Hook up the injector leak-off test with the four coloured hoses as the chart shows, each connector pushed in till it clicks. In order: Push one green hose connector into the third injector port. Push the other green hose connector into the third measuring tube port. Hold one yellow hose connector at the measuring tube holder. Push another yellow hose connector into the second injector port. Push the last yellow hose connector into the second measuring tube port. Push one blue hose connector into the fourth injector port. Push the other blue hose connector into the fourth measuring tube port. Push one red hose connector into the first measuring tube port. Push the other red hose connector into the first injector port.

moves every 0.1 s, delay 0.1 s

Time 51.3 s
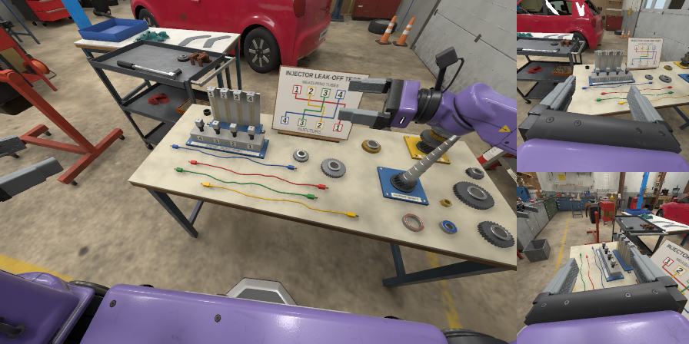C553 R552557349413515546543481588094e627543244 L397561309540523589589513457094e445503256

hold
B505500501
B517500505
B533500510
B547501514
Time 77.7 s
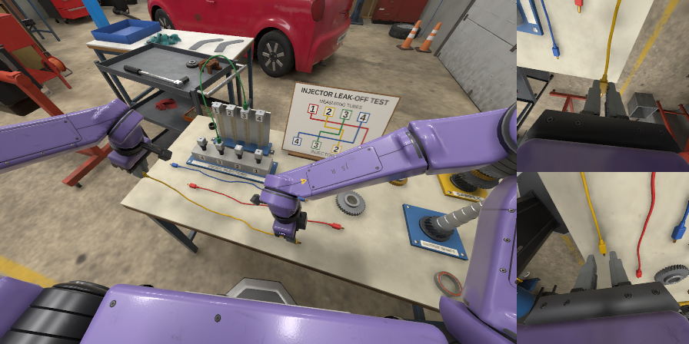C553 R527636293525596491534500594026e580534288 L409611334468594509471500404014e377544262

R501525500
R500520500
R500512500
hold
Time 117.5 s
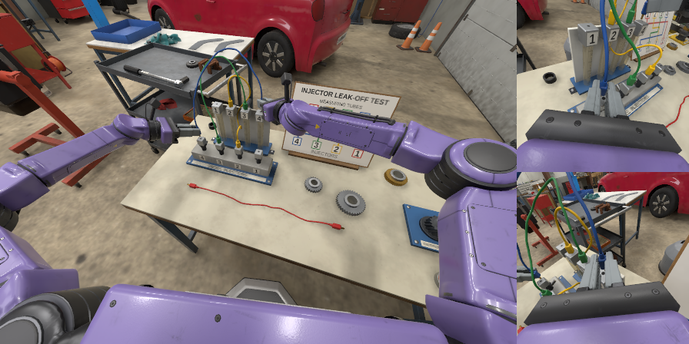C553 R504588397456529585589500546014e591560296 L444610384577541549554500416014e377572278

hold
hold
hold
hold
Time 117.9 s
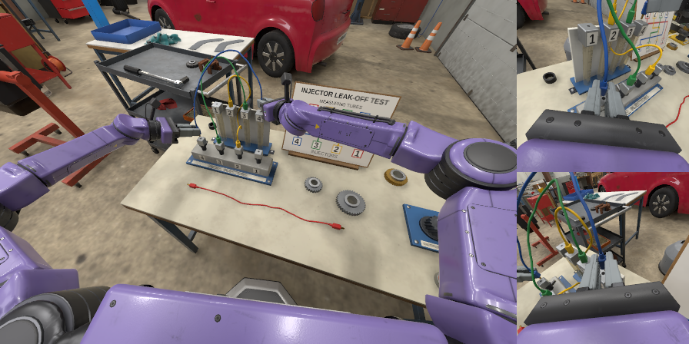C553 R504588397456529585589500546014e591560296 L444610384577541549554500416014e377572278

hold
hold
R498500497 L502500496
R497500495 L503501494
R497503495 L503503494
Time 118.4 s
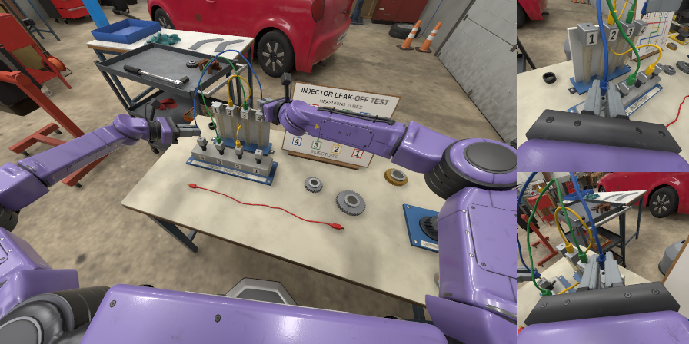C553 R504588397456529585589500546014e591560295 L444610383577541549554500416014e377572278

R498505497 L501505496
R499508499 L500508498
R500510500 L500510500
L500508500
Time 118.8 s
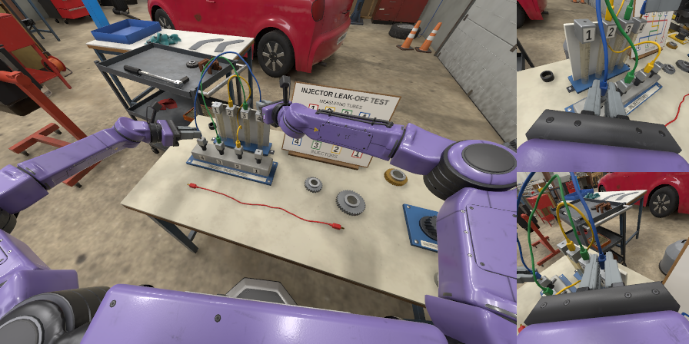C553 R503590396456529585589500546014e591561296 L444612383577541550554501416014e376573277

hold
hold
hold
R500510501 L500509500
R500514501 L500513500
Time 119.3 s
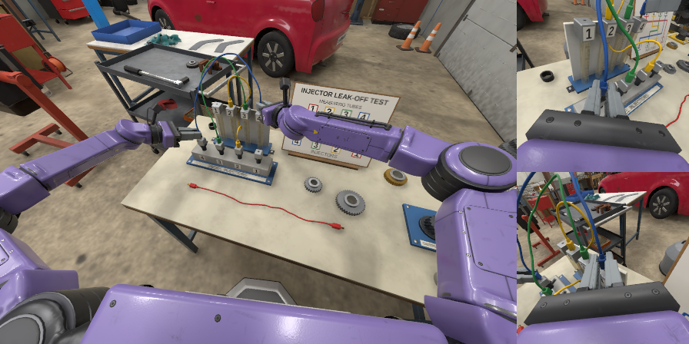C553 R503590396456528585589500546014e591563296 L444612383577540550554501416014e376573278

R500518501 L500516500
R500519501 L500519500
R500519501
hold
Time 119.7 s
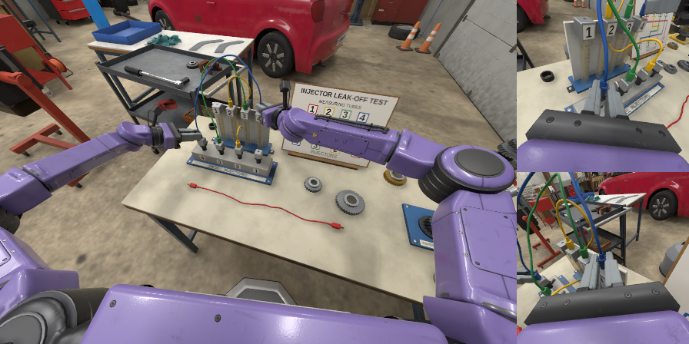C552 R503592397456526586589500546014e591566298 L444614384577539551555502416014e376574279

hold
hold
R499510501 L500510500
R499506501 L500505500
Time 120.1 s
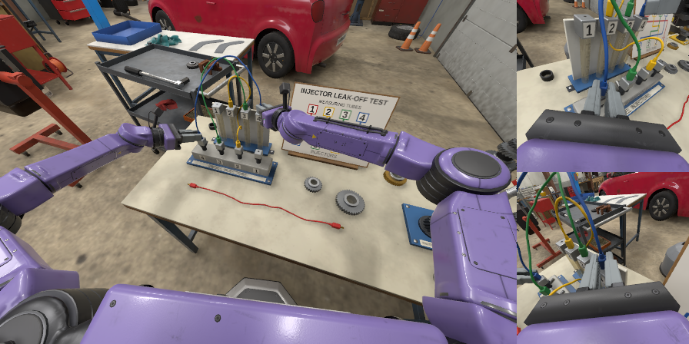C552 R503592397456526586589500546014e591566298 L444614384577538551555501416014e376574279

R499502501 L500502500
R500500501 L500499500
R500499501
hold
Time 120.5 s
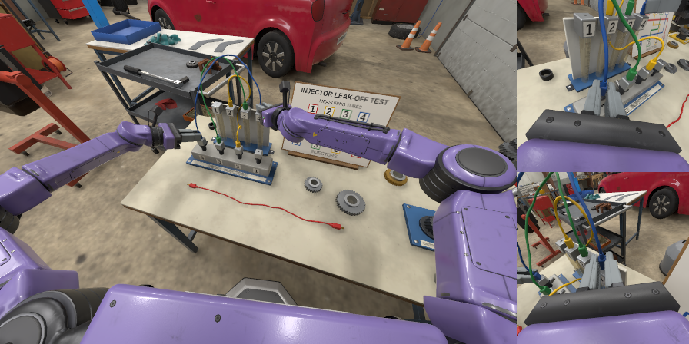C553 R503592396456529585589500546014e591563296 L444614382577540550554500416014e376573277

L500499500
R500499500
hold
hold
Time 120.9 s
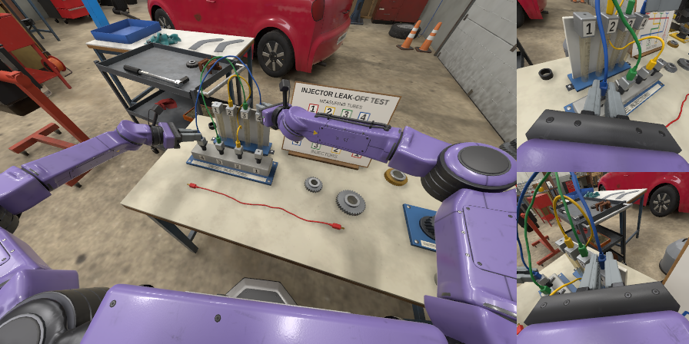C553 R503592396456530585589500546014e591562296 L445614382577541549554500416014e377573277

R500499500501500500512 L500499500500500500512
hold
hold
hold
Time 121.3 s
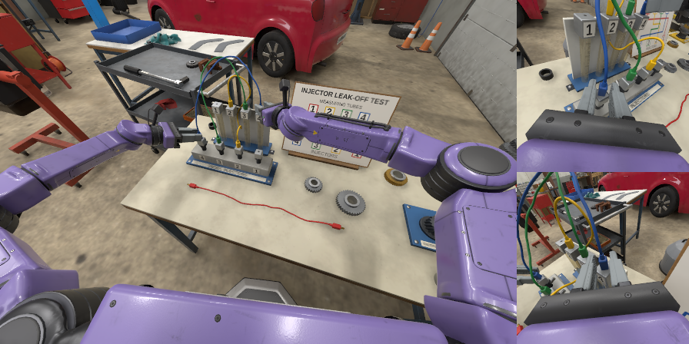C553 R503592396456529585589500546026e591563296 L444614383577541549554500416026e377573278

hold
hold
R509495483499500498500 L492496494500500502500
R517489467497500496500 L485492489500500505500
R526483451495500491500 L477487484501501510500
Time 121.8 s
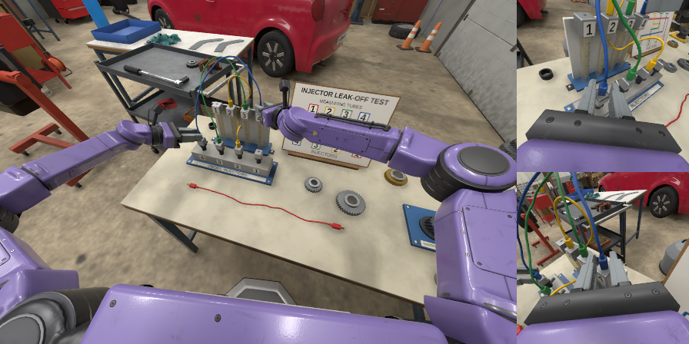C553 R504591394456530585589499546026e595560294 L443613382576542549554500416026e376573275

R529480444492500486500 L475484482502502515500
R529481443490499482500 L474485482502503519500
R528483446488499480500 L475487484502503522500
R527484448487498479500 L475488485502503524500
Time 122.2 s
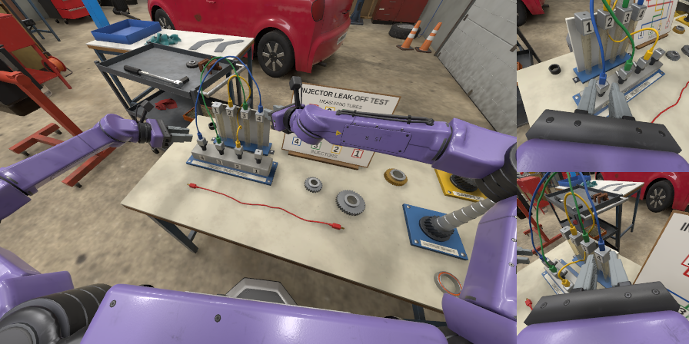C553 R513585377461542582588490547026e603545283 L435609376570553549551511415026e373571269

R527484448486498478500 L476488485501504524500
R527485448486497478500 L477489482500505524500
R528487448485496478500 L479491479500505524500
R529495448485496479500 L485495476499506524500
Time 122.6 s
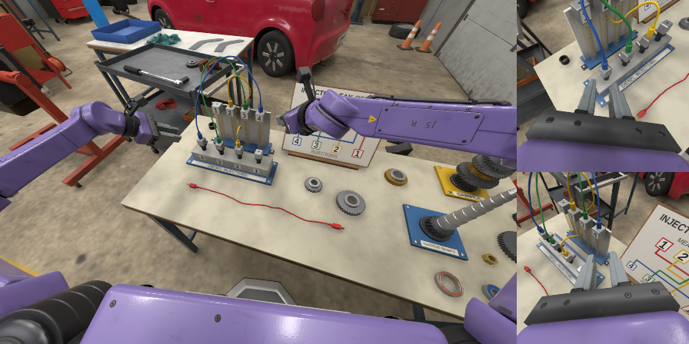C553 R522580360472561574583477551026e606532271 L427605371556569547542525413026e371570265

R530503449484495480500 L491499473499506524500
R531514452484495480500 L499504472498507524500
R532522456484494480500 L506509473497507524500
R532530460483494481500 L512513476496508523500
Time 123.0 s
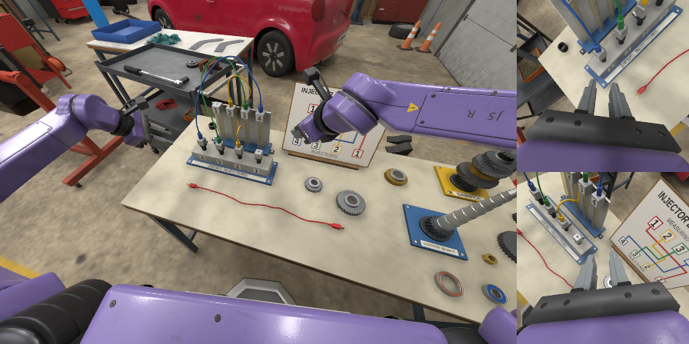C553 R532581344484577561574468560026e610528262 L425605362538582543528534410026e370570262

R532535462483493481500 L516515478496508523500
R532537464482493482500 L517517480495508523500
R532537464482493483500 L517518481495508523500
R532537464482492483500 L515520482494509522500
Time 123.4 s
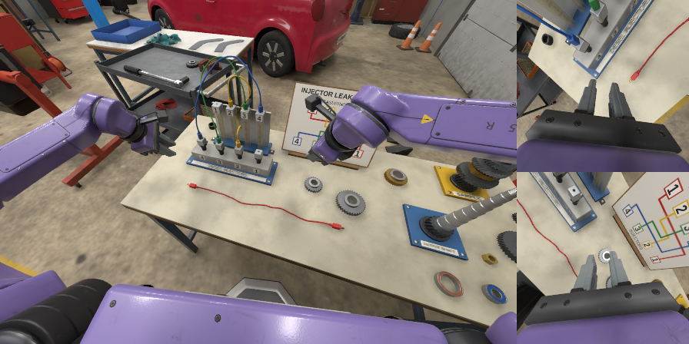C553 R542592332497589545562466571026e612528259 L429610355519591537511535407026e372567267

R531538464482492484500 L514522483493509521500
R530539466481492485500 L513524484492509521500
R529541467480492485500 L512525486492509521500
R528544469480492486500 L510527488491509521500
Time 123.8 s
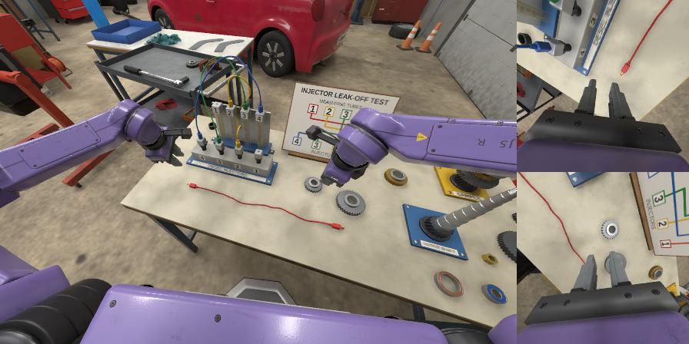C553 R552604320510596527549472582026e612529259 L434617350500596528494528404026e376562275

R526546470480492487500 L509528490491509520500
R523549472480492488500 L507529492490509520500e525488534
R521550475480492488500 L506529492489509519500
R518552478481492489500 L505530493489509518500
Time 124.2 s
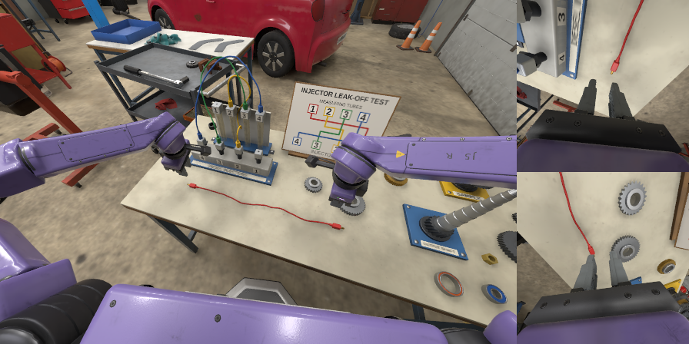C553 R561620311523597506538485591026e609530265 L437626346480596519479515403026e384557286

R515550481483493491500 L504529495490508515500
R510536487488495495500 L503520497493505510500
R506519493 L502511498
R502506497
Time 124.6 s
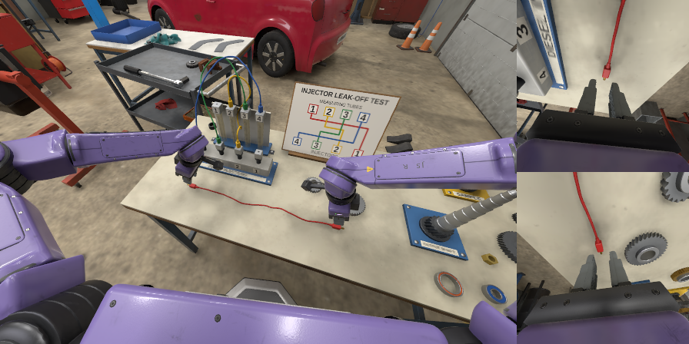C553 R565634305531595491531498595026e605533272 L438634345466593512470501405026e391556293

hold
hold
hold
R500507500 L500507499
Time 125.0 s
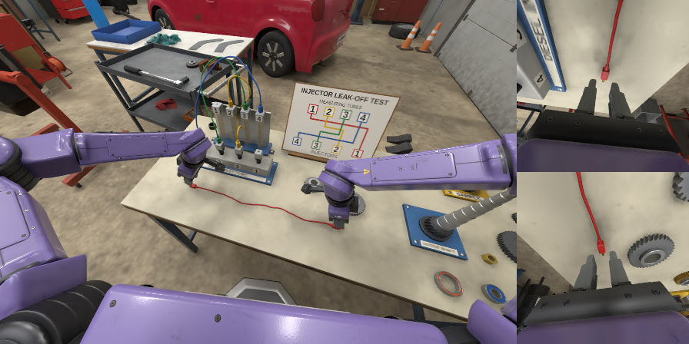C553 R566635305532594490530500595026e605534274 L438635345465593511470500405026e392556294

R499513499 L500514497
R499521498 L500522497500499500500
R499523499 L501524498
R499521500 L500522499
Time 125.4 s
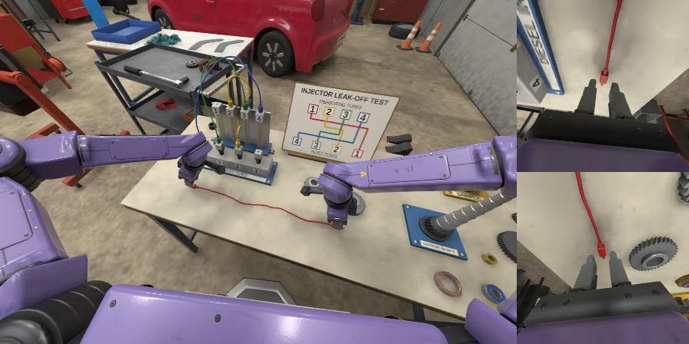C553 R565640304532594490530500595026e604537277 L438640344465593511470500405026e393558295

R500516500 L500517499
R500510499 L500511499
hold
R500502500
